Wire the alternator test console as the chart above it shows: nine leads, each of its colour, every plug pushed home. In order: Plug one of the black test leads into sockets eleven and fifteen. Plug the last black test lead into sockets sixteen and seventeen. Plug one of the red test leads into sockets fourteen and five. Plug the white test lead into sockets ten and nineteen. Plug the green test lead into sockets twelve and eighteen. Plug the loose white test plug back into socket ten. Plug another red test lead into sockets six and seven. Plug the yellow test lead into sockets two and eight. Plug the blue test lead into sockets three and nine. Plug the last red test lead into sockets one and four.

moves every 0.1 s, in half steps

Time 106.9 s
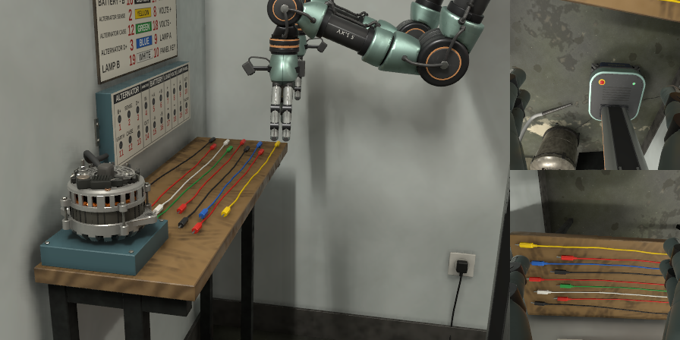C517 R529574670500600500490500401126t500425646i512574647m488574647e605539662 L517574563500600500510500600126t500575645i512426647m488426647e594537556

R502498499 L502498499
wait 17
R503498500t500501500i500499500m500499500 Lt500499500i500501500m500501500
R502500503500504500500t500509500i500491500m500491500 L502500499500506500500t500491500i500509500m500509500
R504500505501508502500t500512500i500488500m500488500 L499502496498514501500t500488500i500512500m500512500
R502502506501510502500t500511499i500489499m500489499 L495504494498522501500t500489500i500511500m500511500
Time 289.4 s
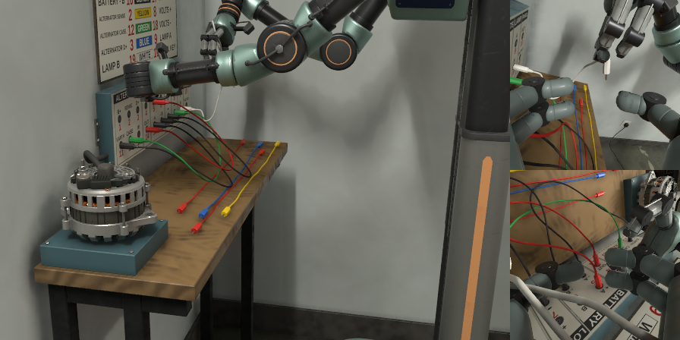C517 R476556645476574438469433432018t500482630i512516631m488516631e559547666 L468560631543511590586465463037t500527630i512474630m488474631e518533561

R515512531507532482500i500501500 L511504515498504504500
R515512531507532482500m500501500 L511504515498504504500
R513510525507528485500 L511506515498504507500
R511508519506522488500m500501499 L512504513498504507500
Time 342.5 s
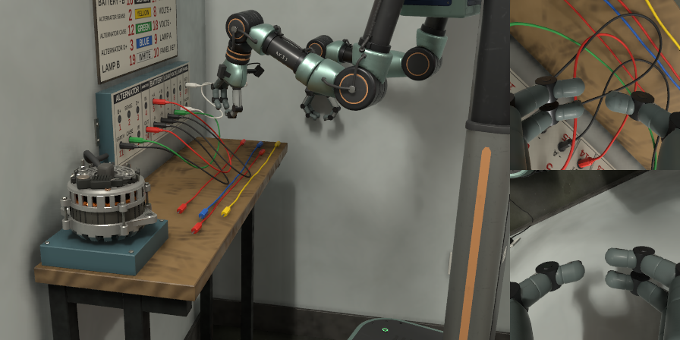C517 R556611743506599513415498553017t500482629i512517630m488517630e622558696 L484585638478594524547532418018t500518629i512483631m488483630e562558587

R500498500 L526516434490470493500
L522512445491476494500
L515508462495484496500
L511504477496490498500
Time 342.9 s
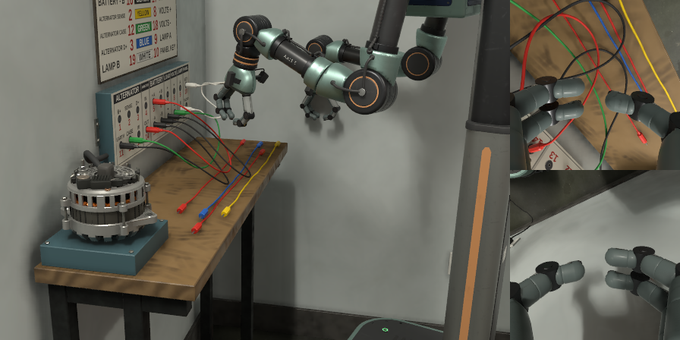C517 R556611743506599513415498553017t500482629i512517630m488517630e621558696 L489588626478597514563525426018t500518629i512483631m488483630e565558579

hold
L503500498
L502500499500500500500
hold
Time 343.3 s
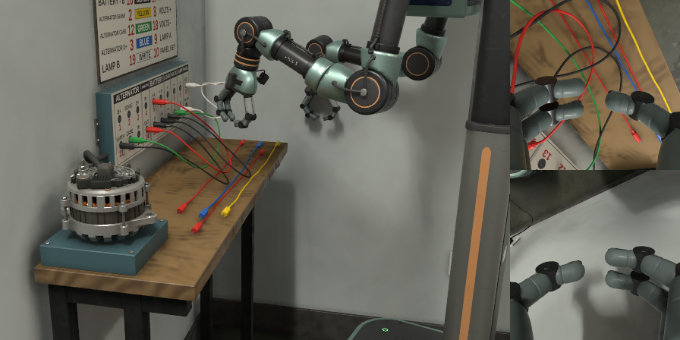C517 R556611743506599513415498553017t500482629i512517630m488517630e621558696 L489588625478597513564524427018t500518629i512483631m488483630e565558578

L502498499 B500501501
B502506510
B504517526
B506529544
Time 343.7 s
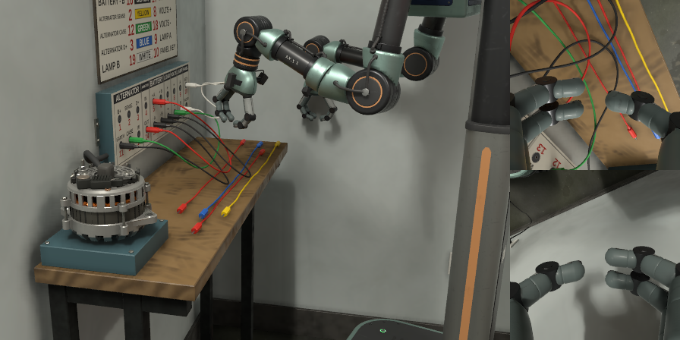C517 R553611741506599513414498552017t500482629i512517630m488517630e617558694 L489588622478597512566524428018t500518629i512483631m488483630e565558574

B506538557
B507543565
B507543565
B507538559
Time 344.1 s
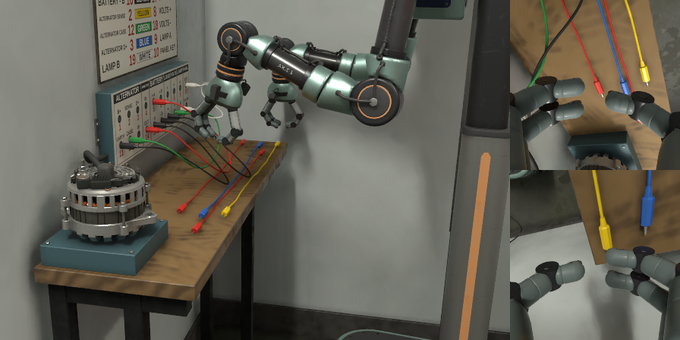C517 R520611710504599514406499535017t500482629i512517630m488517630e595558678 L479589581476597509578524442018t500518629i512483631m488483630e565558551

B505530548
B503518529
hold
hold
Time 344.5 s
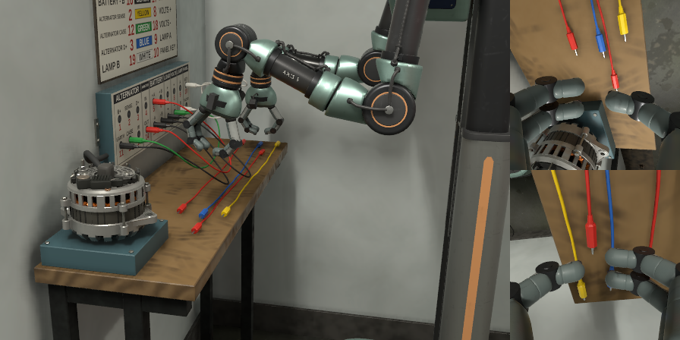C517 R508611692502599515403499525017t500482629i512517630m488517630e584558669 L479588560476597507583524450018t500518629i512483631m488483630e567558539

hold
hold
hold
hold
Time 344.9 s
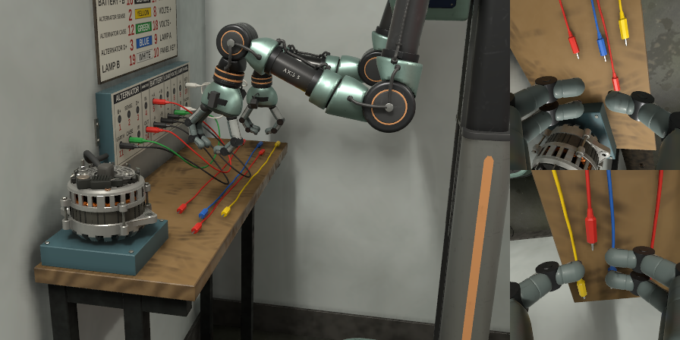C517 R508611694502599514403498526017t500482629i512517630m488517630e585558669 L480588562475597506583524450018t500518629i512483631m488483630e567558539

hold
hold
hold
R504500499 L498518487496492498500
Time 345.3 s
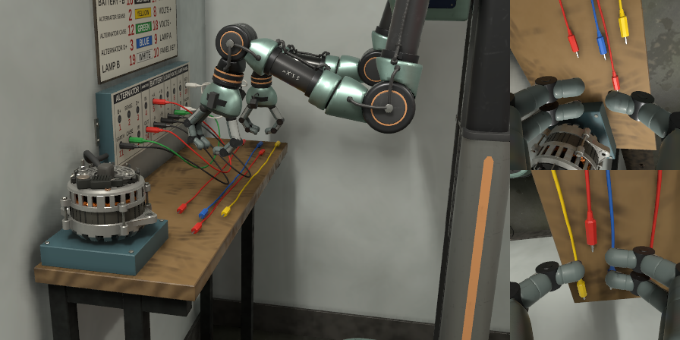C517 R508611694502599514403498526017t500482629i512517630m488517630e585558669 L480588561475597506583524450018t500518629i512483631m488483630e566558539

R506500498 L493540470492484493500
R506498498 L487558455490476490500
R504498499 L485566449489472488500
L484570447487470489500
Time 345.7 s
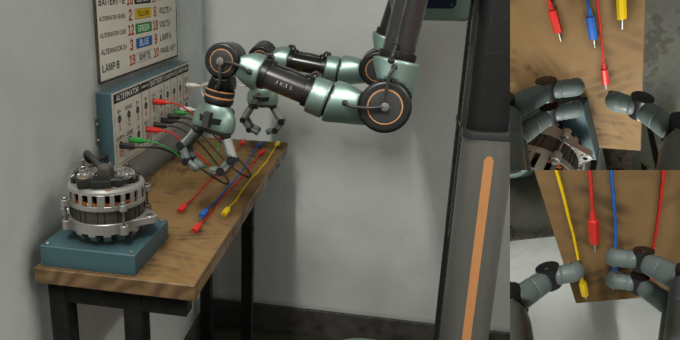C517 R509611693502599514403498526017t500482629i512517630m488517630e585558669 L477599553482598496591515462018t500518629i512483631m488483630e564558537

L487562452489474491500
R503498500 L490548463491480491500
L494532475494486495500
L498516487496492498500
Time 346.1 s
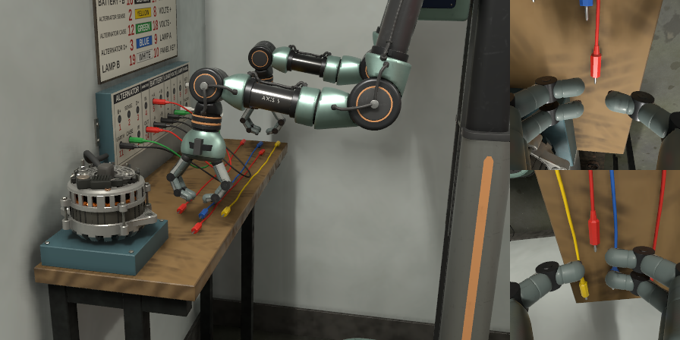C517 R509611693502599514403498526017t500482629i512517630m488517630e586558669 L475610545490599488597507476018t500518629i512483631m488483630e559557536

hold
hold
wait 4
L501498502
hold
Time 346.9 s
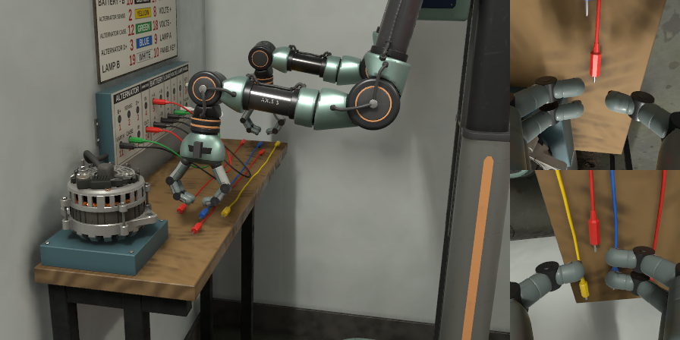C517 R509611694502599514403498526017t500482629i512517630m488517630e586558669 L475611544490599487597507477018t500518629i512483631m488483630e559557537

hold
hold
R501520494 L500520503
R497540490 L499542508
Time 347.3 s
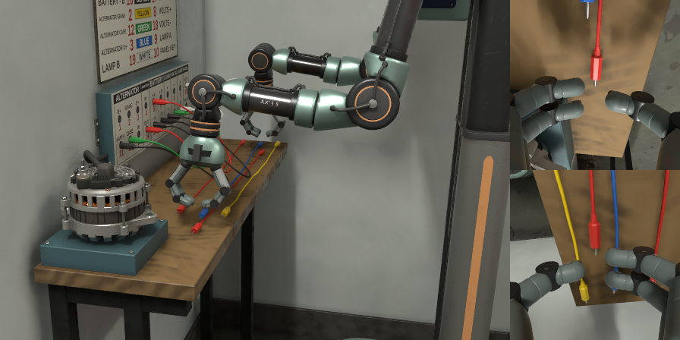C517 R509614693502599514403499526017t500482629i512517630m488517630e586558668 L474614545490599487597507477018t500518629i512483631m488483630e559557537

R496546488 L500548510
R496542491501500502500 L499544508
R498534494 L499534506
R501526494 L502526503
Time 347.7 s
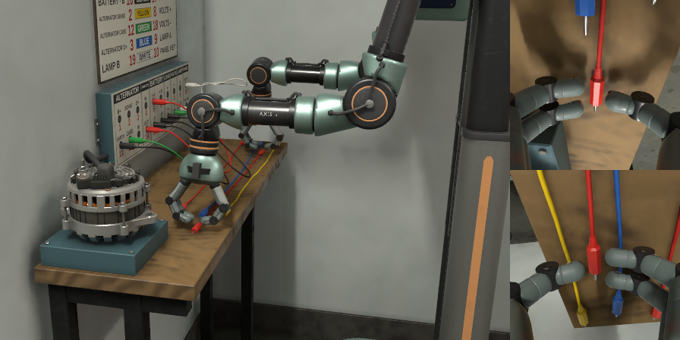C517 R508622691502599515403498526017t500482629i512517630m488517630e585558666 L474623546490599487597507477018t500518629i512483631m488483630e558557540

R502522499 L501520502
R503520500 L503520500
R501510502 L502512499
L503504500
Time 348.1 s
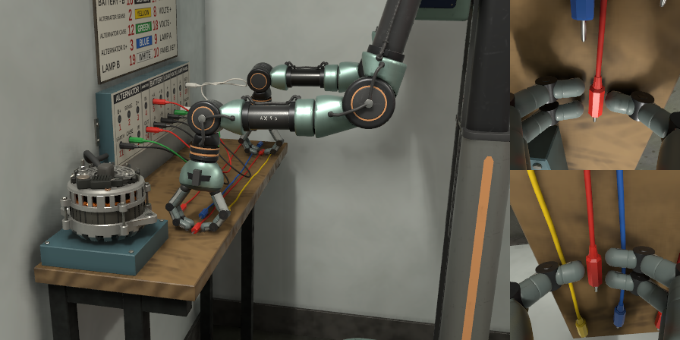C517 R508626691502599515403498526017t500482629i512517630m488517630e584558666 L474626546490599487597507477018t500518629i512483630m488483630e557557541

R502500499 Lt500501501
Rt500505500i500496500m500496500 Lt500497501i500504501m500504500
Lm500505500
Rt500505500i500496500m500495500 Lt500496500i500505500m500505500
Rt500504500i500495500m500495500 Lt500497500i500505500m500505500
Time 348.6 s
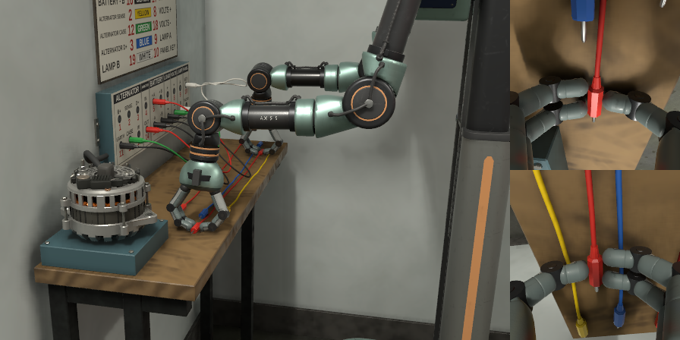C517 R508626691502599515403498526011t500486630i512514630m488513630e584558666 L474626547490599487597507477011t500515629i512487630m488487631e557557541

Rt500498500i500500501m500500501 Lt500502500i500500501m500502500
Rt500502498i500497499m500497499 Lt500499499i500501500m500501499
Rt500506496i500495497m500495497 Lt500496497i500503498m500503497
Rt500508495i500493496m500493496 Lt500493497i500504498m500505497
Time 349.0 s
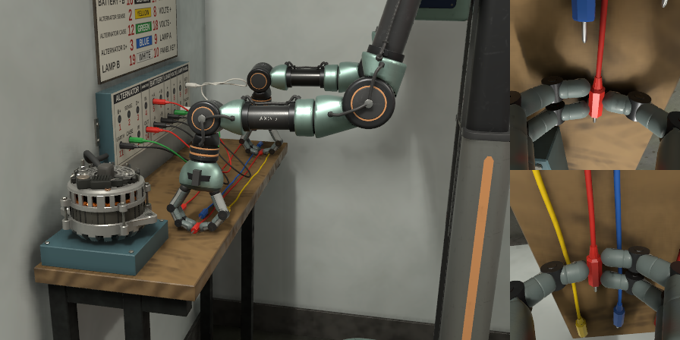C517 R508626691502599515403498526010t500486629i512513630m488512631e584558666 L473626547490599487597507477010t500515629i512488630m488488630e557557541

Rt500507496i500494497
Li500505499m500505498
hold
Lm500506498
Lt500494497
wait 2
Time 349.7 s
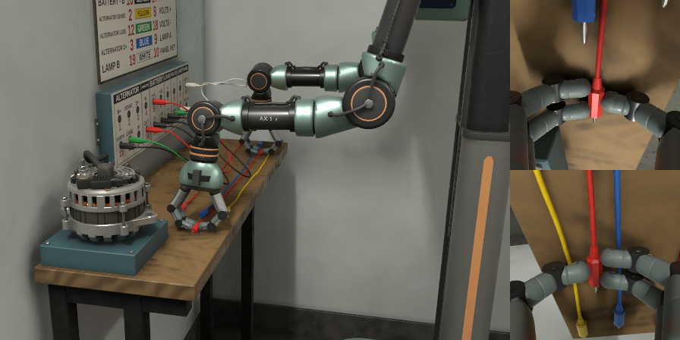C517 R508626691502599515403498526008t500487628i512513630m488512630e584558666 L473626547489599487597507477008t500514628i512488629m488489630e557557541

R500480493t500511494i500491496m500490495 L505484504t500490494i500509496m500509495
R498458484500498500500t500515490i500487493m500487492 L507466510t500485491i500513494m500513493
R495446479498490504500i500487493m500486492 L505454514500504500500i500513493
R491446477498484507500t500516489i500487493 L503454515498510501500t500484491i500513493m500514493
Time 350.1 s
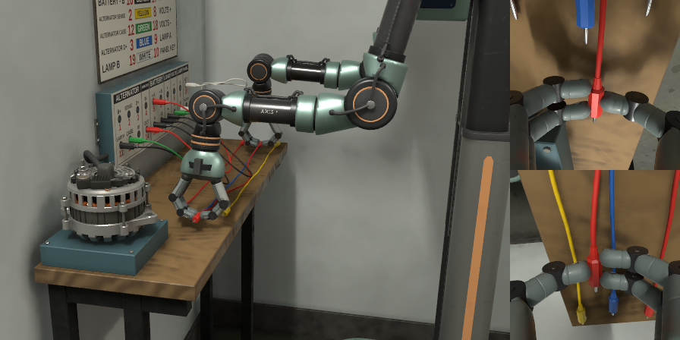C517 R507619688500599514403497523007t500488628i512512630m488512630e585558664 L474621548490599487597507476007t500513628i512489630m488489630e559557541

R487448472494476509500i500487493 L499456513498518501500
R483448470493470510500 L497458512498524501500m500514492
R482446469494466512500 L494456512497528500500t500485490i500514492
R482446469494466512500 L494456512497530500500
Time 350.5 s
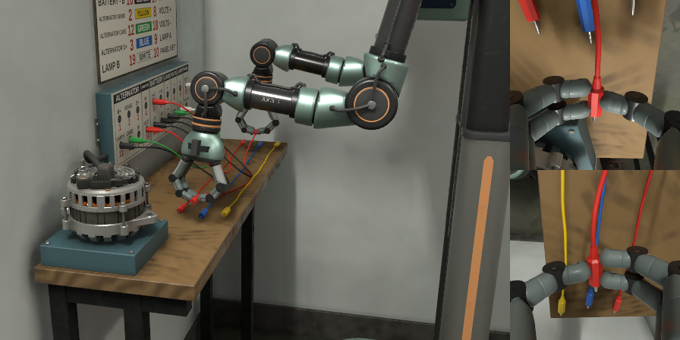C517 R503607681489599508401489500007t500488629i512512630m488512630e587558660 L473611551487598488591507458007t500512629i512489630m488489630e559557543

R482446469492464513500 L494454512499530498500
R482446469491464511500 L494454512499530498500
R482446469491466511500 L492454513498530501500
R482446469491466511500 L493454515498530501500
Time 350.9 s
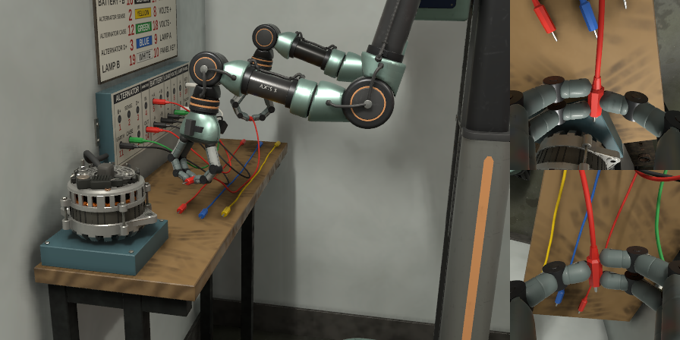C517 R499596674480598498405480476007t500488629i512512630m488512630e586558658 L471602554484598490579507439007t500512629i512489630m488489630e558557543

R482446469492466513500 L495454514497530500500
R482444469492466513500 L494454512497532500500
R482444469492466513500 L494454512497532500500
R482446469491466511500 L494454512499530498500
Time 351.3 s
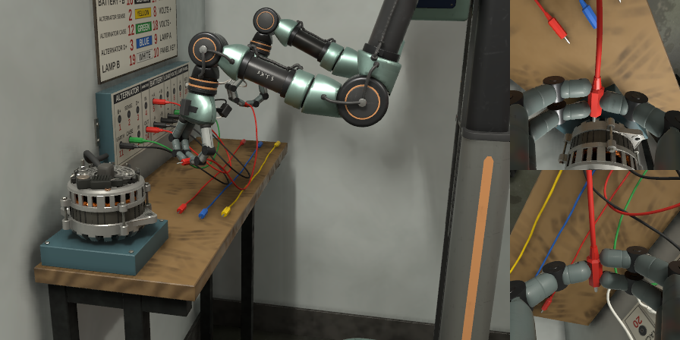C517 R494585667473595487416470455007t500488629i512512630m488512630e583557657 L470592557482598492563505423007t500512629i512489630m488489630e555556545

R480448470493466510500 L494456512499530498500
R482446471494466512500 L494456512498530501500
R482446469492464513500 L494456512498530501500
R483448470491466511500 L495454511497530500500
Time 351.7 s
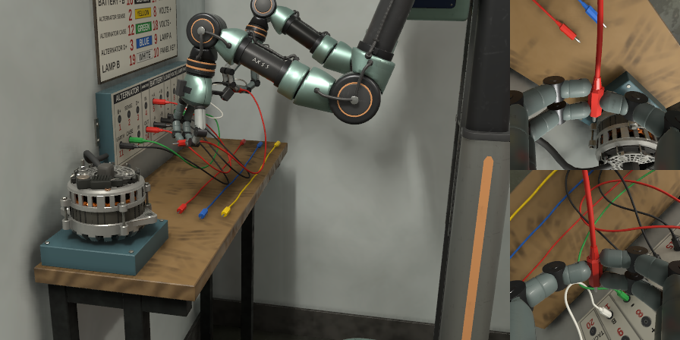C517 R490573660469592475433460437007t500488629i512512630m488512630e578556658 L468583559481598495545504411007t500512629i512489630m488489630e552555546

R482448471491468511500 L494456512497528500500
R483450473493468510500 L495460511497526500500
R488460477494474509500 L496470508500520500500
R491468481495480506500 L498476507500516500500
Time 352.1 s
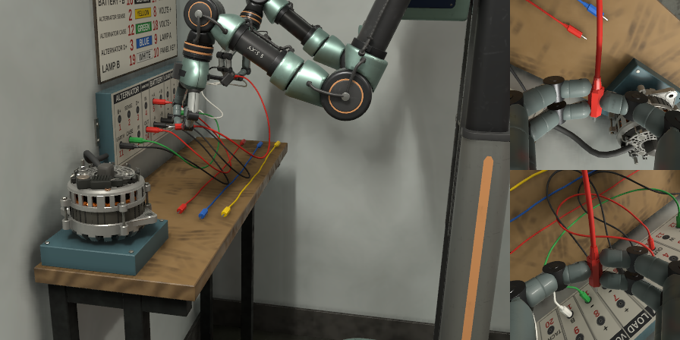C517 R486564655469588464450453427007t500488629i512512630m488512630e571553659 L466576561480598497529503404007t500512629i512489630m488489630e548554547

R496480488496486505500 L501482504500510500500
R497486492498492504500 L501486504500508500500
R499492498498496501500 L501492502
hold
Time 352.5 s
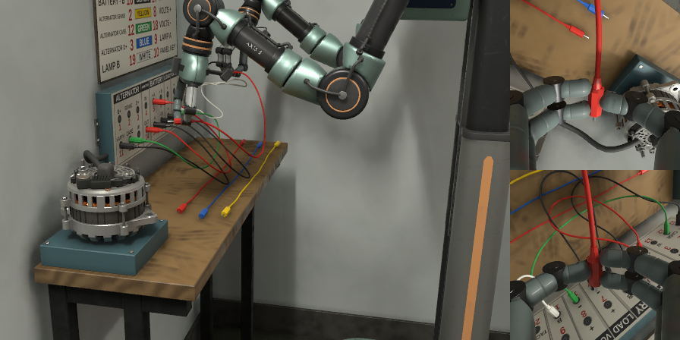C517 R485562654470587461455451425007t500488629i512512630m488512630e569553660 L466574562480598498524503403007t500512629i512489630m488489630e546553548

hold
R502498499
hold
B500493496
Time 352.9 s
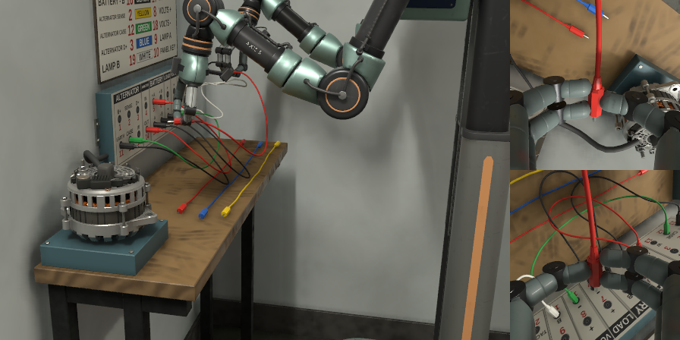C517 R485562653470587461455451425007t500488629i512512630m488512630e569552660 L466574562481598498524503403007t500512629i512489630m488489630e546553548

B501479489
B502463482
B503451475
B503443471
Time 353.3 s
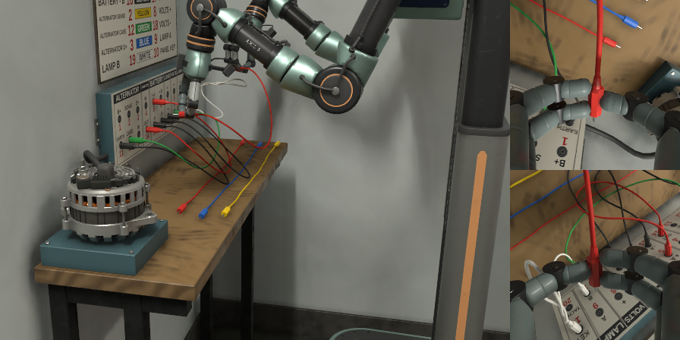C517 R491562676468587463451452428007t500488629i512512630m488512630e574553675 L467574586481598499518503402007t500512629i512489630m488489630e546553564

R504500509498500501500 L504496509498500501500 B502440469
B502441470
B502450474
B502464481
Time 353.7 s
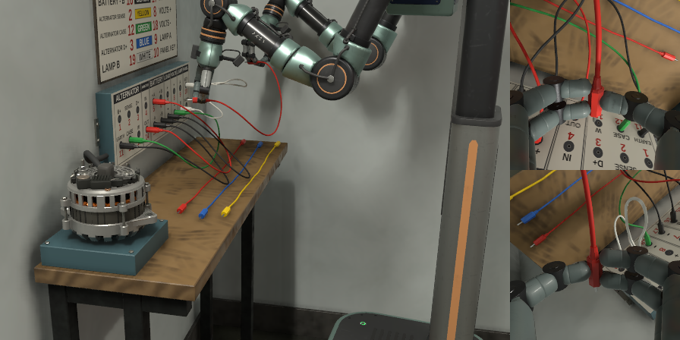C517 R502562709465587465446451432007t500488629i512512630m488512630e584553700 L471574621480598500510502401007t500512629i512489630m488489630e548554592

B501478488
hold
L497500490
hold
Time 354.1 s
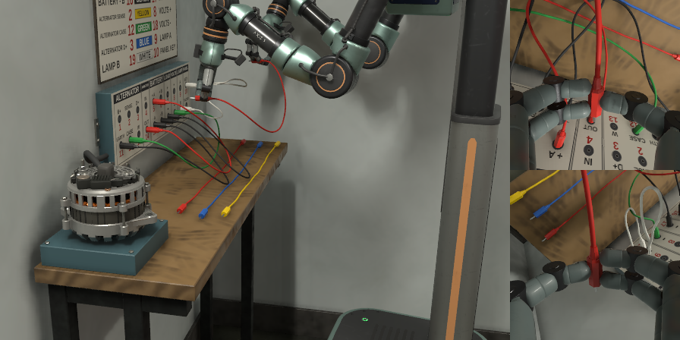C517 R504562713464587466445451433007t500488629i512512630m488512630e587552706 L471574626480598500509502400007t500512629i512489630m488489630e548554599

hold
hold
hold
hold
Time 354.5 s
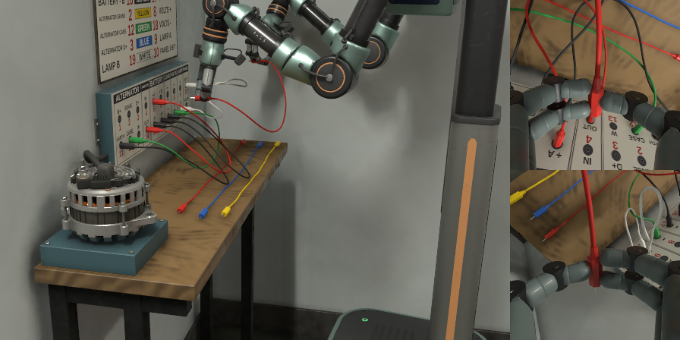C517 R504562713464587466445451433007t500488629i512512630m488512630e587553706 L471574625480598501509502400007t500512629i512489630m488489630e548554599

hold
hold
L492498516499508498500
L481498539499516498500
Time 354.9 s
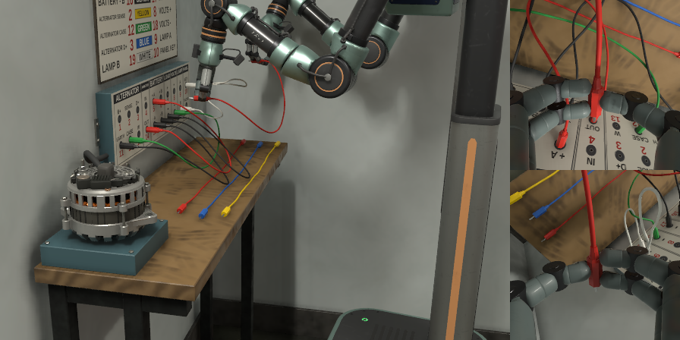C517 R503562712464587466445451433007t500488629i512512630m488512630e587553706 L469574627481598501505502400007t500512629i512489630m488489630e547553600

L471496558498524497500
L466498565496528495500
L461498565498528497500
L464500559498524497500
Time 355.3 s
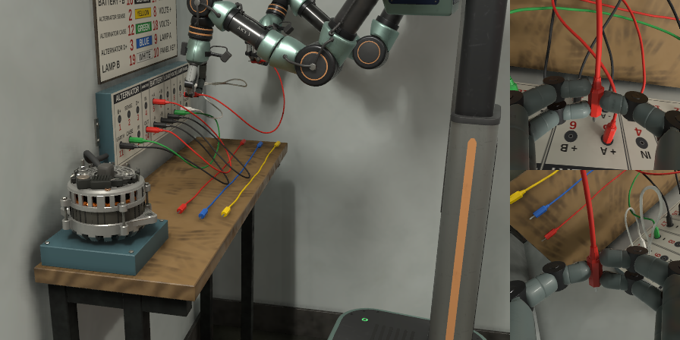C517 R503562713464587466445451433007t500488629i512512630m488512630e587553706 L462574641484599502486500401007t500512629i512489630m488489630e541548612

L460506544499518498500
L461514528500510500500
L463518514500504500500
L471516508
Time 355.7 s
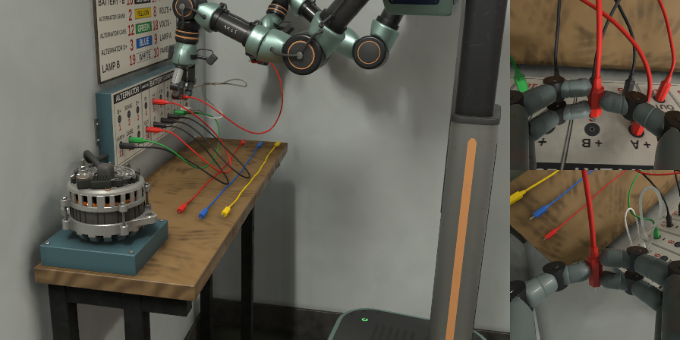C517 R503562713464587466445451433007t500488629i512512630m488512630e587553706 L454577646486599502480500402007t500512629i512489630m488489630e534542616

L484508502
L497500500
hold
hold
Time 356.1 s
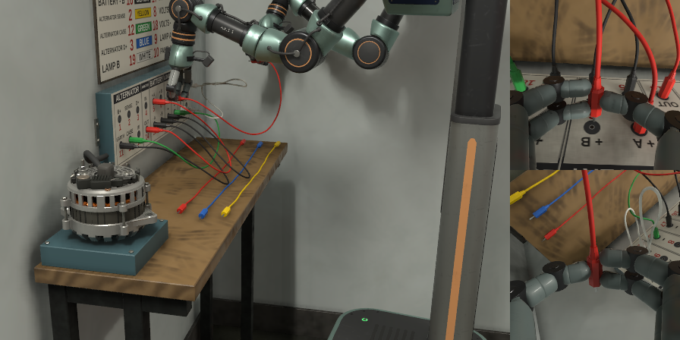C517 R504562713464587466445451433007t500488629i512512630m488512630e587553706 L452578647486599503480500402007t500512629i512489630m488489630e532541616

hold
Lt500485491i500514491m500514491
hold
L498498501501502502500
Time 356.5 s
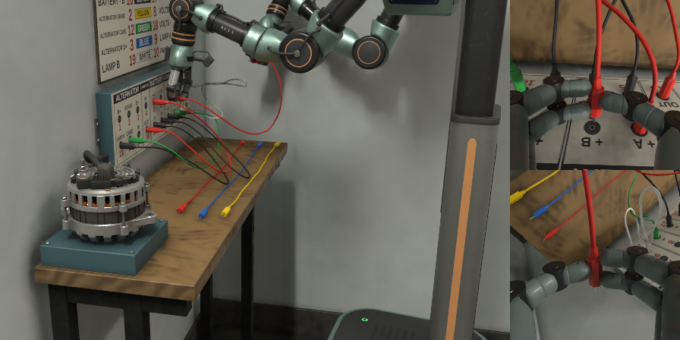C517 R503562713464587466445451433007t500488629i512512630m488512630e587553706 L452578647486599503480500402007t500513629i512489630m488489630e532541616

L495496504502502503500
L491496504
L490500503500500503500
L490502503
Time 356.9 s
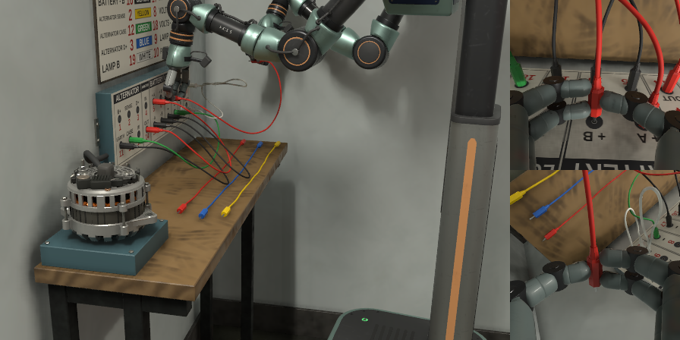C517 R503562713464587466445451433007t500488629i512512630m488512630e587553706 L450579647484599503479500402007t500513629i512489630m488489630e531540617

L491500501
L493496500
hold
hold
hold
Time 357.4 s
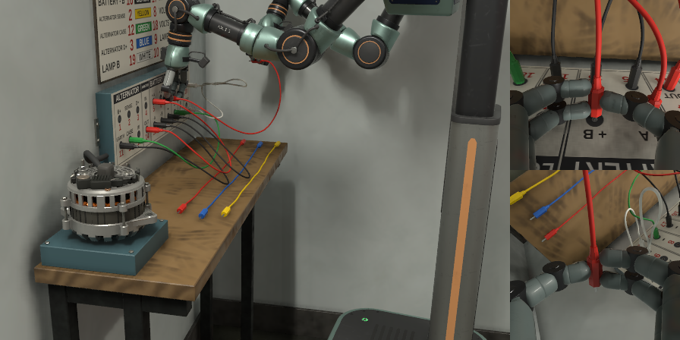C517 R504562713464587466445451433007t500488629i512512630m488512630e587553706 L449579648484599503479500402007t500513629i512489630m488489630e530539617

L491496501502500499500
L482496503500502497500
L476496505
L476496505
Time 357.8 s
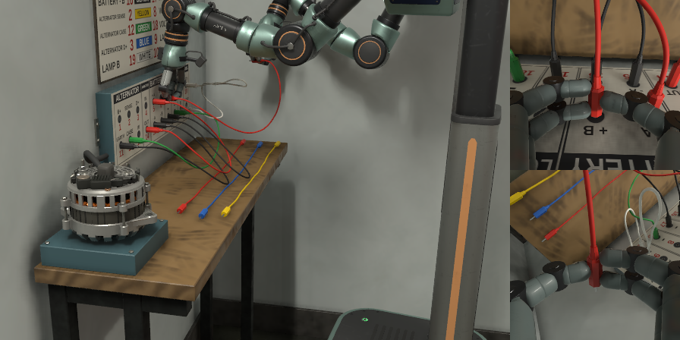C517 R504562713464587466445451433007t500488629i512512630m488512630e587553706 L447578648486599504478500402007t500513629i512489630m488489630e527537617

L478498504
L487498502
L493498500t500485489i500514492m500513492
L502498499
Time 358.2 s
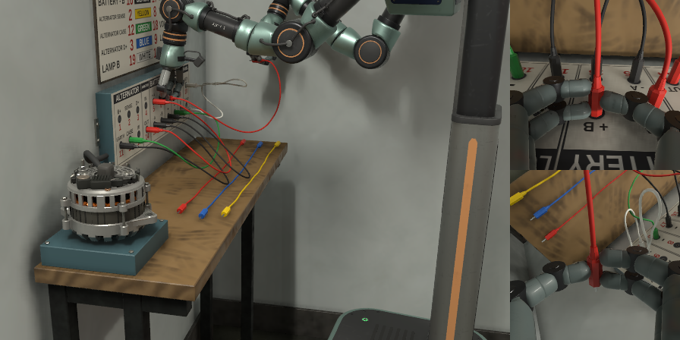C517 R504562713464587466445451433007t500488629i512512630m488512630e587552707 L446578648485599504478500402007t500513629i512489630m488489630e527536617

L504498499
L504498499
L504498499
hold
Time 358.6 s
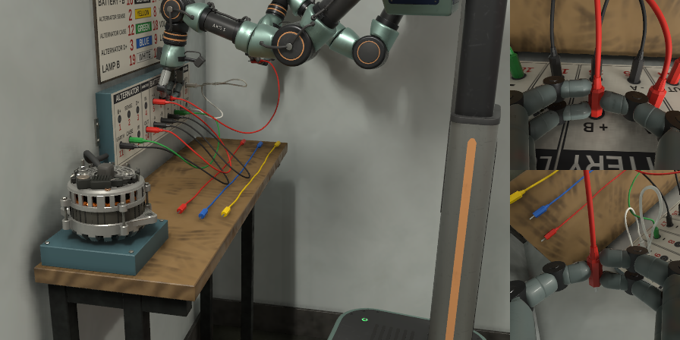C517 R503562713464587466445451433007t500488629i512512630m488512630e587553706 L446578648485599504478500402007t500513628i512489630m488489630e528538617

Lt500486491i500512493m500512494
Lt500489494i500510495m500510496
hold
Lm500510495
Lt500494496i500505497m500505497
Lt500500499i500501500m500501500
Lt500501500i500499500m500499500
Lt500502500i500498500m500497500
